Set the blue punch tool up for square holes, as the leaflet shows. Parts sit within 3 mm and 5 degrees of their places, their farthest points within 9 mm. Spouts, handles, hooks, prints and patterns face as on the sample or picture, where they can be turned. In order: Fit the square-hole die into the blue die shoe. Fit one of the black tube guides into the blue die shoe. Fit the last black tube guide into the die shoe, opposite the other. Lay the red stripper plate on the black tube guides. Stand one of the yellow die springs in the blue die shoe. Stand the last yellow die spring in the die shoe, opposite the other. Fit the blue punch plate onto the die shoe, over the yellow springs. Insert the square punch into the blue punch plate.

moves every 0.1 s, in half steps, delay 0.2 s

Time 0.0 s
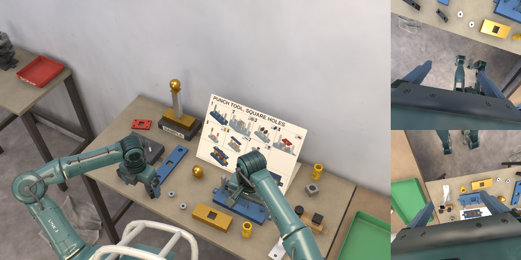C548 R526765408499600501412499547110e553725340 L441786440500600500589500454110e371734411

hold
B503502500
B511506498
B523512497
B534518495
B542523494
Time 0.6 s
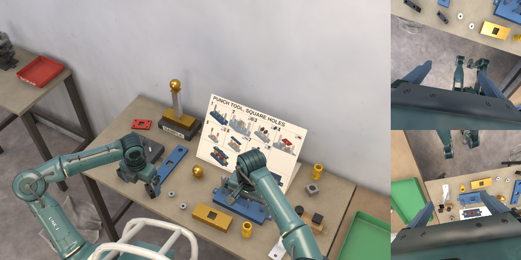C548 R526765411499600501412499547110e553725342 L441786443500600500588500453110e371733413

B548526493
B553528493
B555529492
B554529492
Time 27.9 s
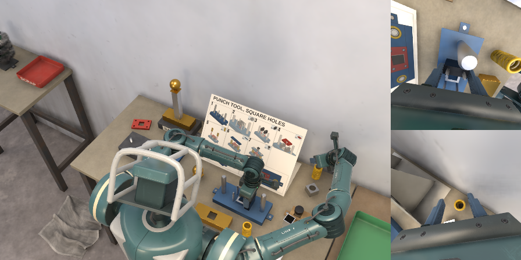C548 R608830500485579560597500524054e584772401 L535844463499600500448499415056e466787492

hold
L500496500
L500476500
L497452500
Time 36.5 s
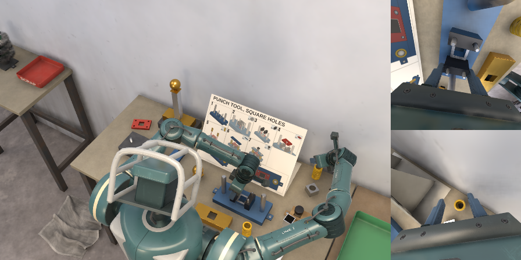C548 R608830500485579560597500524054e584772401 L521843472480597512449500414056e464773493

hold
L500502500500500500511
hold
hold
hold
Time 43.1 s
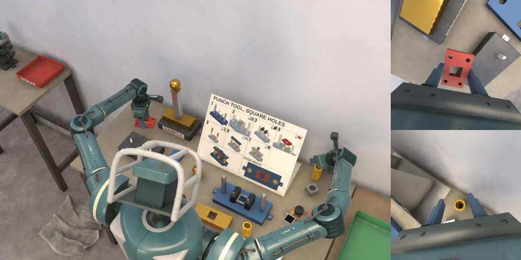C548 R608830500485579560597500524054e584773401 L426835560500600500481501402056e378776503

L556482404499508499500
L556482404499508499500e501484499
L560482408499508499500
L564482410499508499500
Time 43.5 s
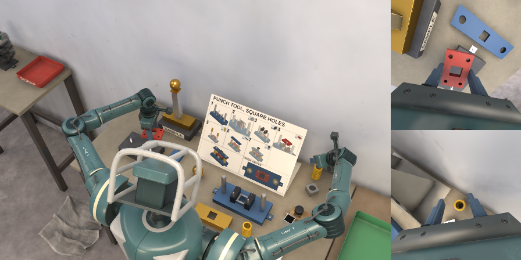C548 R608830500485579560597500524054e584772401 L437831539500600500476500403056e373775500

L569484413499508501500
L572482416499508501500
L576482420500510500500e561472523
L580482425499510499500e571468522
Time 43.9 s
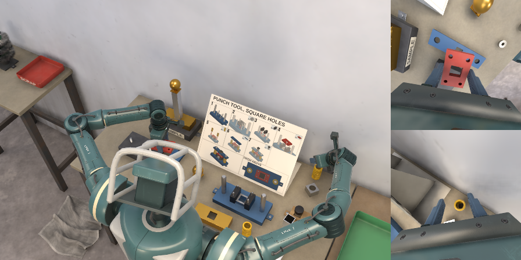C548 R608830500485579560597500524054e584772401 L451827519500600500470500405056e378771503

L586482428499508499500e584470521
L588482433499508499500e591474517
L591482439500508500500e597476512
L593482442500508500500e605476505
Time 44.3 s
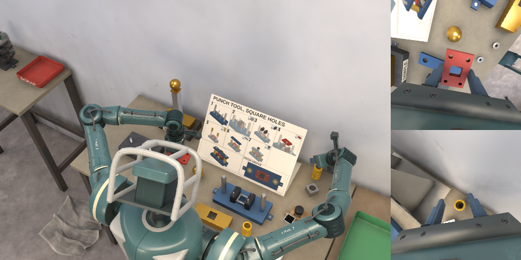C548 R608830500485579560597500524054e584772401 L468824502499600500463500407056e394765507

L596482445499508499500e605478496
L596484448499508499500e604484489
L596484451500508500500e603488482
L596482451501508499500e602488475
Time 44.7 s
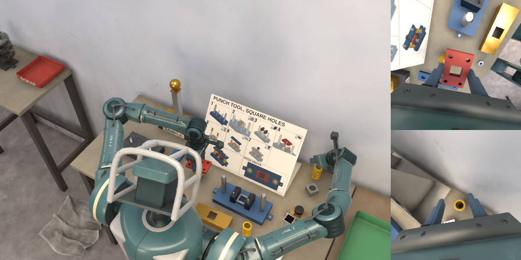C548 R608830500485579560597500524054e584772401 L488820488499600500458499409056e417760508

L597484449501508499500e602492467
L596486451499508499500e597496461
L593498453499508499500e591504458
L584514459e581514459
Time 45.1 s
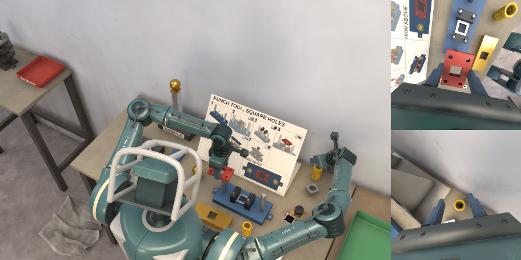C548 R608830500485579560597500524054e584772401 L510817477499600500452500412056e440758502

L556546473501504499500e555526474
L526572490e529536493
L507570499e511534503
L500554503e505528506
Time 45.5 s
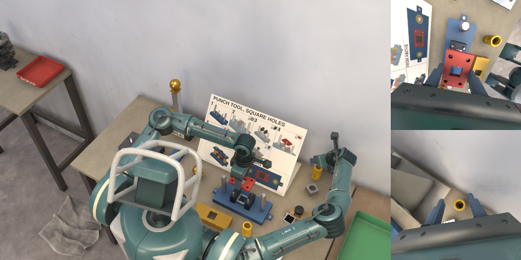C548 R608830500485579560597500524054e584772401 L526819468499600500449499414056e458761494

L499528501e501514504
L499508501e499502501
hold
hold
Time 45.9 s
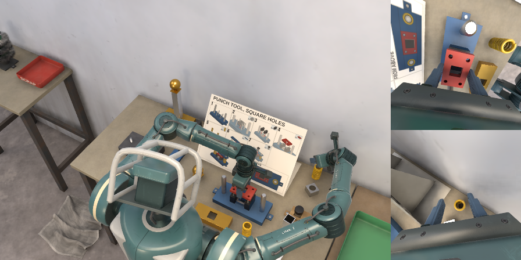C548 R608830500485579560597500524054e584772401 L528834467499600500448499415056e460767495

hold
hold
L499502499
L499508499
L500514500
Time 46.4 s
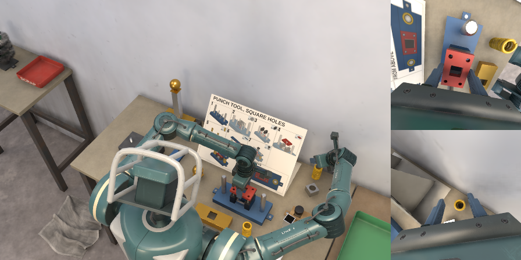C548 R608830500485579560597500524054e584772401 L528834468499600500448499415056e460767495

L500518500
L500524500
L500528500
L500518500
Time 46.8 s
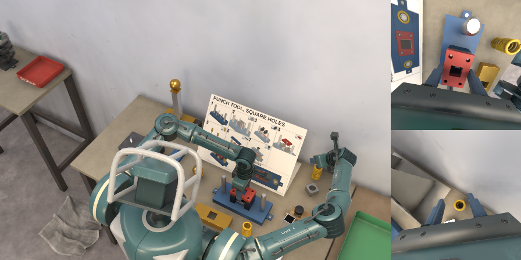C548 R608830500485579560597500524054e584772401 L528838467499600500448499415056e460769495

hold
hold
hold
L500502500500500500511
hold
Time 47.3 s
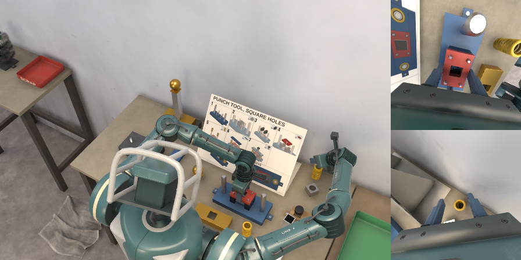C548 R608830500485579560597500524054e584772401 L528841467499600500448499415056e460771495

hold
hold
L500488497
L500466497
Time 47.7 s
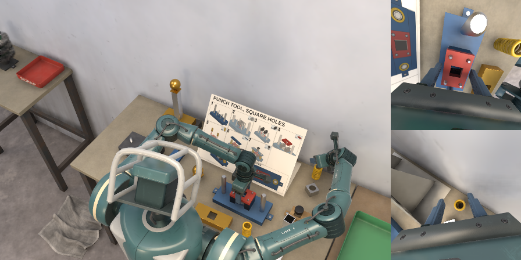C548 R608830500485579560597500524054e584772401 L528841467499600500448499415067e460771495

L501450486497500497500e494470497
L503448465495500491500
L504460439494500487487
L505478417492500485500
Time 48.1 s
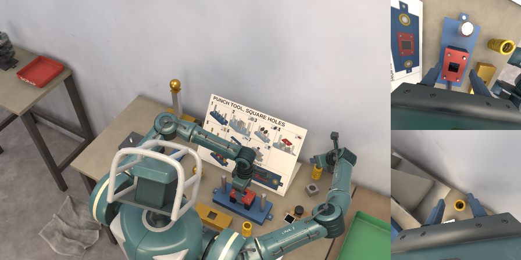C548 R608830500485579560597500524054e584772401 L528833465501600499448499415067e460767495

L507494404491500484500
L509506400491500484500e519496483
L507510413489500485500e519498483
L506510435491500487500
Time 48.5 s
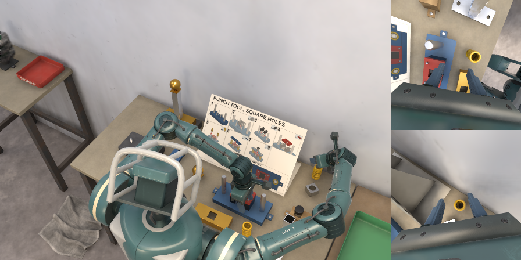C548 R608830500485579560597500524054e584772401 L529829446513599492448500415054e461765493

L503506459495500491500
L501502483
L500500497499500499500
hold
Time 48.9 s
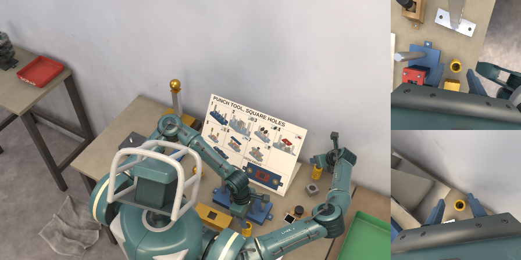C548 R608830500485579560597500524054e584772401 L530831434520597488448500414054e464764490

hold
L500516500
L500532500
L499542499
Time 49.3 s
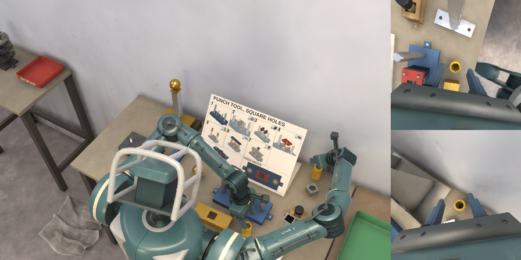C548 R608830500485579560597500524054e584772401 L530831434521597487448500414054e464765490

L499546499
L500538500
L500526500500500500460
L500514500500500500460
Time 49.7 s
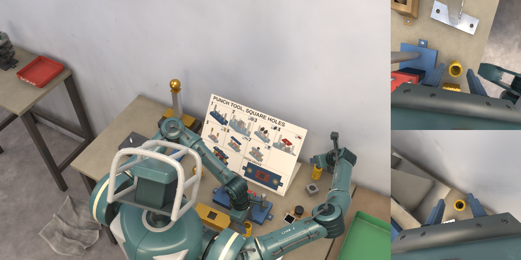C548 R608830500485579560597500524054e584772401 L530841433521597487448500414054e465769490

L500506500500500500460
L500502500500500500460
L500502500500500500464
hold
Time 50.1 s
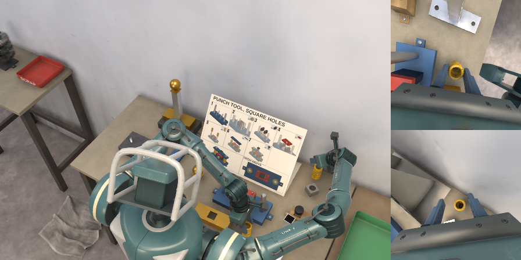C548 R608830500485579560597500524054e584772401 L530843433521597487448500414036e466771490

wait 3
R503516497 L500478500e499480496
R506532495 L501452501500498500500e493470498
R506544495 L503426503500494500500e489464499
R503548497 L504410507500490500500e486456497
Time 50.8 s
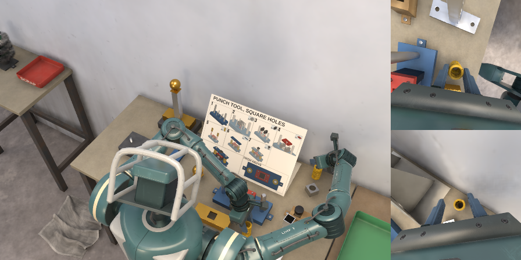C548 R608833499485579560597500524054e584773401 L530840433521597487449500414034e466770490

R501540499 L508404512500488500500
R500528500500500500460 L513406518500488500500
R500514500500500500460 L520410528500488500500
R500508500500500500460 L528418540500488500500
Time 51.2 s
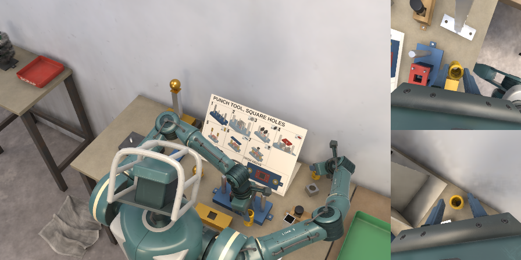C548 R609842499485579560597500524054e585778401 L532821435521597489455500411034e463761490

R500502500500500500460 L538434554500488500500e495476491
R500502500 L546456566500486497500
L548480567501486499500
L541502560500488500500
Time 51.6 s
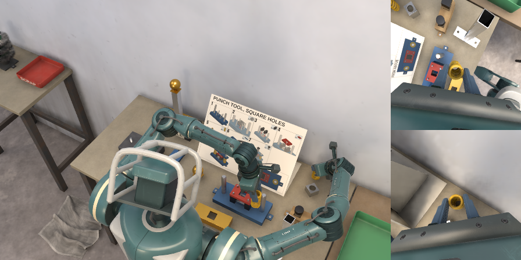C548 R609843499485579560597500524034e584779402 L539804445523597491464500407034e461755488

L527522538500492500500
L512530516
L504520504501498499500
hold
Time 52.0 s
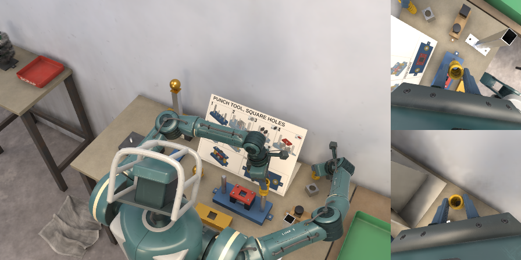C548 R609843499485579560597500524034e584779402 L546806456523597492471499404034e464757487

hold
hold
L500504500
L499508499
L499514499
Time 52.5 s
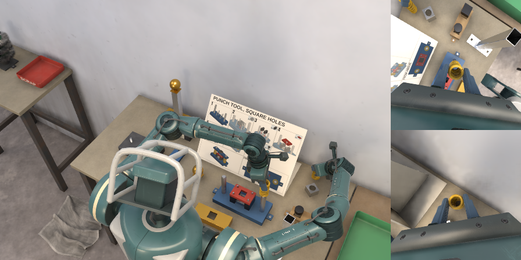C548 R609843499485579560597500524034e584779402 L547808456524597493472500404034e464758488

L500522500
L500540500e500514506
L500556500e501520507
L500564500e504526507
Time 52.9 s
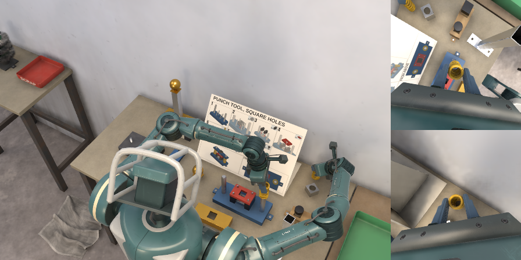C548 R609843499485579560597500524034e584779402 L547811456524597493472500404034e464760488

L500566500e504530507
L500566500e505530506
L500564500e504528504
L499552499
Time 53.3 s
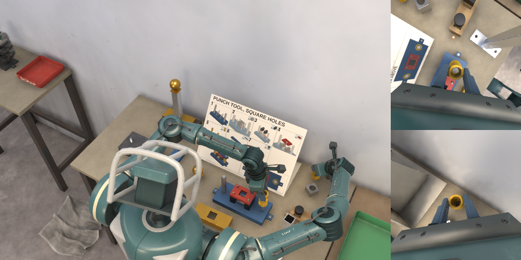C548 R609843499485579560597500524034e584779402 L547825456524597493472500404034e465766490

L499538499
L499520501
hold
hold
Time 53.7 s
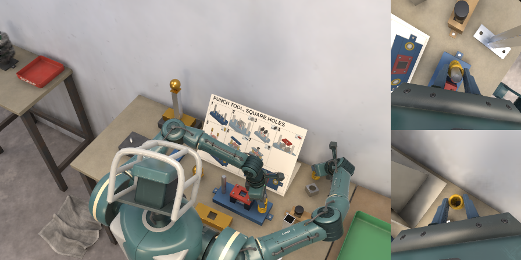C548 R609843499485579560597500524034e585779402 L547837456524597493472500404034e466771490

L499502501500500500511
hold
L500500500
hold
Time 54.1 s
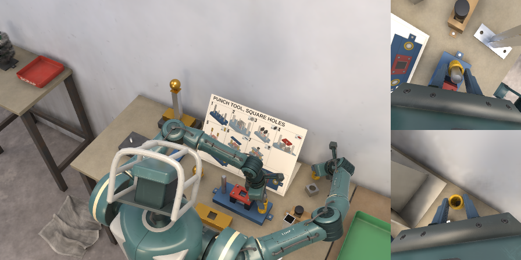C548 R609843499485579560597500524034e584779402 L546837456524597493472500404040e466772490

R500488500 L500484500
R500462500 L500460500
R500426500e497458494 L488440508500498500500
R499402499 L466430522500494500500
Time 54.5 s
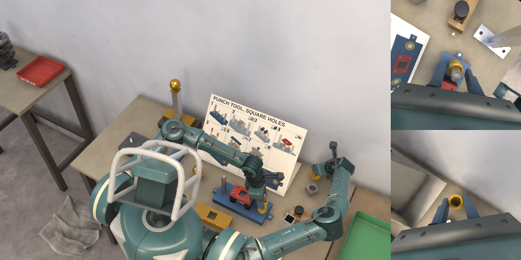C548 R609842499485579560597500524034e584778402 L546835456524597493472500404045e466771490

R494390497500496500500 L444438537500488503521e445454529
R489390491500492500500 L427460548501480504500
R474400478500490500500 L418480553500472506500
R454416461500488500500 L414492557501468507500
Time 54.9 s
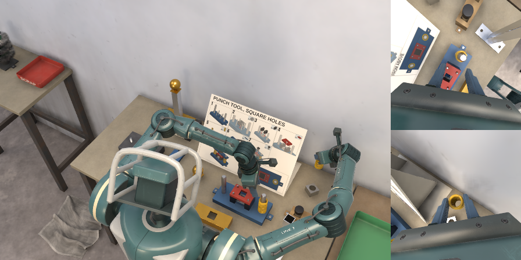C548 R608820498484579559597500526034e584768400 L538821462523597495479500402051e458763494

R436434447500486500500 L414496557501468507500e424480529
R424456437500486500500e509484421 L414500557500468506500e422482525
R417472432500486500500 L414502557498466507500e420490522
R414482432501486501500 L414502557500468508500e420492516
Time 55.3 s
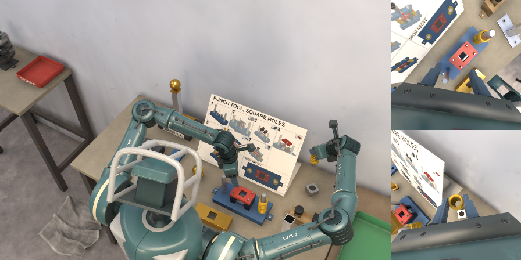C548 R597803489479579558594500535034e584759389 L519819475520598501503500400066e441758502

R408490435499484501500 L414500557500468508500
R402492443499484501500 L415500555498466507500
R397492456499486501500 L412502555497466506500
R394490467499486501500 L412502555497468506500
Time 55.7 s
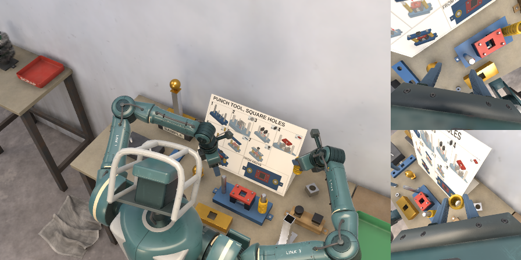C548 R577799475473579555589500545034e585759372 L500820488514599504528500404066e423756506

R392490479500484500500 L412504555497468508500e418506496
R391490493500484500500e492474515 L415508555497468508500e424506491
R389492506500486503500e489464532 L417514554497466506500e425516489
R390492516501486501500e485460549 L415520553497466506500e427522488
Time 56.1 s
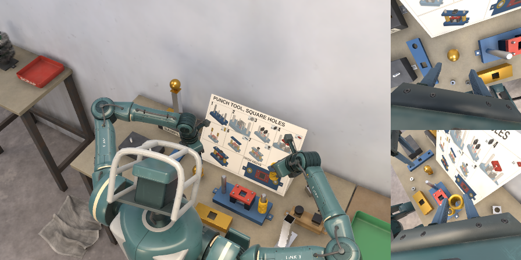C548 R553796469467579552584499555034e584758367 L480821500508600504551500414066e404758507

R393494522500486500500e482458560 L417530551497468506500e434526487
R393502525500486500500e477460567 L423542549497468506500e441530486
R398518525501486501500e476468568 L433558542494468505500e455534489
R413536523501488501500e476478568 L447574534496470504500e469534496
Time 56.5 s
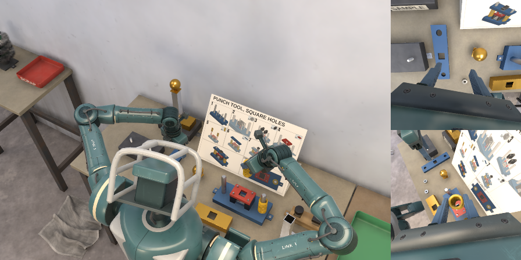C548 R529795474461579548577500563034e581749377 L462826512504600503571500430066e387763505

R438546515500492500500 L466576522497478503500
R469548507500496500500 L483564510499486501500
R491534502501498501500 L494540503500492503500
L500516500
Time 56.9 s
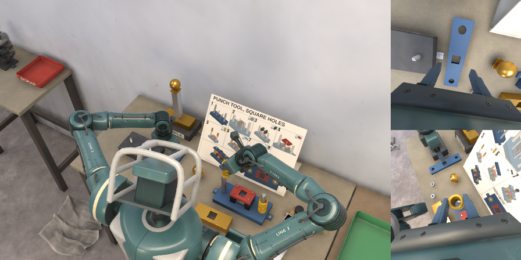C548 R512802478457579545572500569034e575744391 L452840518501600500583499444066e380771503

hold
hold
hold
R495506510 L503514500
R491512519 L506532500
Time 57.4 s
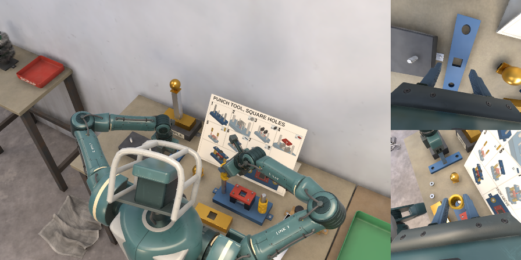C548 R511806478456578545572500570034e576745393 L452845518499600500585500447066e381772504

L504544502
R498502504 L503546500
L501536499
L500526500501500499460
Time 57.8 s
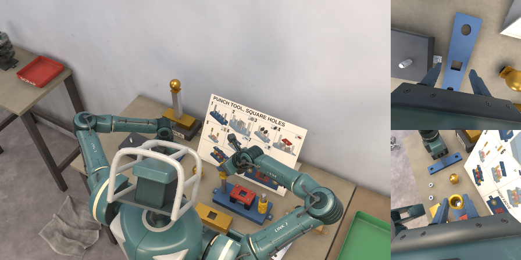C548 R510808481456578545572500570034e575745397 L452851519499600500585500447066e382775505

L500516500501500499460e504500502
L500506500500500500460
L503504500499500499460
L500502500499500499490
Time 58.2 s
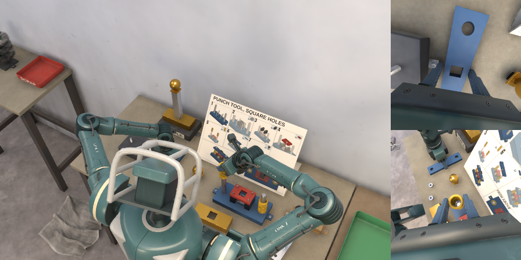C548 R510808481457578545572500570034e575745397 L452857519500600500585500447062e383776506

L500502500500500500490
L500502500500500500490
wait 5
R500500500
R500504500
R500514500
R500524500
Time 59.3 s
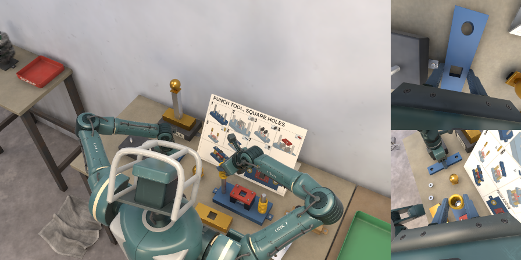C548 R510808481457578545572500570034e575745397 L453857519500600500585500447054e384776506

R500540500
R500556500
R501564499
R501566499e493508525
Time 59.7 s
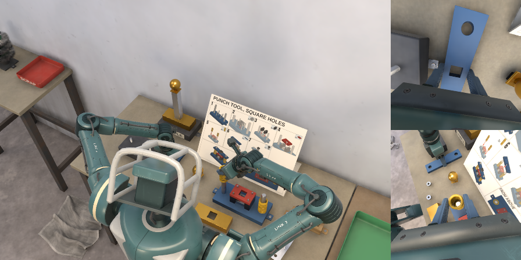C548 R510815481456578545572500570034e575746399 L453857519500600500585500447054e384776506

R501566501e494514529
R501562501e501526528
R501550501e508532520
R500538500e508530515
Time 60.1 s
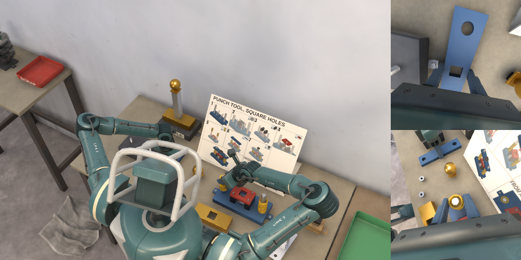C548 R510830480456578545572500570034e574749404 L453857519500600500585500447054e384776506

R500520500e505518506
hold
hold
hold
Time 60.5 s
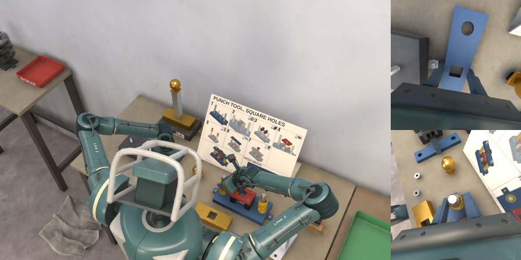C548 R510836480456578545572500570034e576754407 L453857519500600500585500447054e384776506

R499506501497500500511
R499498501e507512499 L500498500
R499478501e513514488 L501478499
R506454497 L503452497500502500500
R522432488497498497500 L516424494500508497500
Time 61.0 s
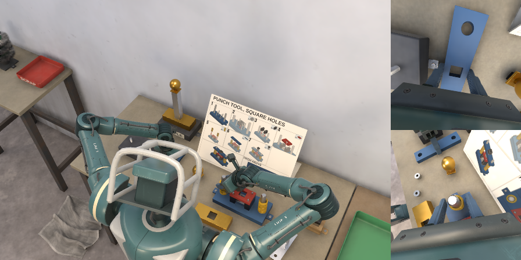C548 R510835481456578544572501570045e576756407 L452857518500600500585500447054e383776506

R541420479495496494509 L523410487501516499500
R567436469491494490500 L533416480500524500500
R585460460487492485500 L539428475500530500500e528466504
R598480457485492484500 L547438471501534499500e534464504
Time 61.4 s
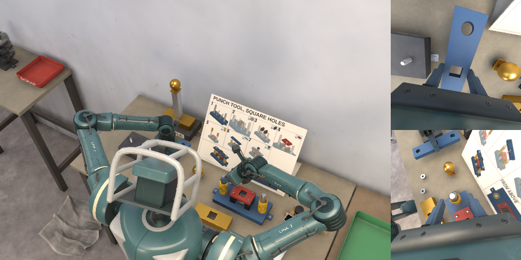C548 R516820478458581542571500571054e580756398 L456843516500600500580500440054e383772505

R603496455485492484500 L551442467501536499500
R604506454485490484500e509512454 L556450463500536500500
R604512454484490482500e506508462 L559456460500534500500
R603514455485492481500e506510465 L560460462501534499500
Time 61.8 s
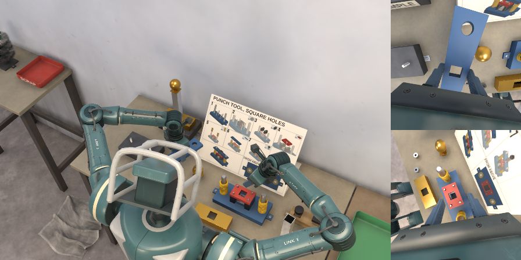C548 R535817469465588531567500574054e584758384 L465832510500600500564500423054e391765506

R605516455485492481500e504510469 L561462460501536499500
R605516455485492481500 L561466458500536500500
R605514455487492480500 L561470458500536500500
R604514457487490480500 L563472459501536499500
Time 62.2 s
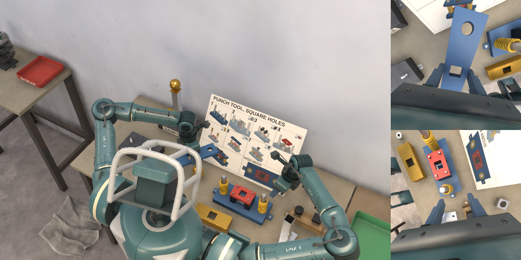C548 R558820459475595519561500579054e585760375 L478824502500600500540500408054e403760508

R604516457487490480500e506522483 L564474458501534499500e567484493
R601524459487492480500 L563474456500534500500e567486490
R594534463488494481500 L563474456500536500500e567490488
R565540473492494485500 L563476456499536499500e563492486
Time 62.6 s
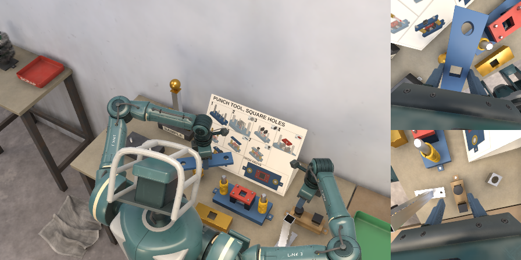C548 R584823447490599506555500584054e586764370 L493819491500600500510500400054e419757507

R535540485496496490500 L563476459500534497500e565492482
R513524494497498494500 L563476459501534499500e566494478
L563478456500536500500e566496475
R500500500 L564482455500536500500e566500472
